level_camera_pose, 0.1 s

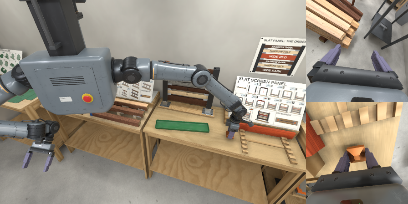R 491 809 725, -1 100 -1, -34 -1 -94, 46. L -624 709 447, -19 59 -79, -97 -22 7, 94. Base. Camera 840, -2 58 81, 100 4 0
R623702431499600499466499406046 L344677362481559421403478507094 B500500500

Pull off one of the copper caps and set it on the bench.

R623706431500600500466500406066
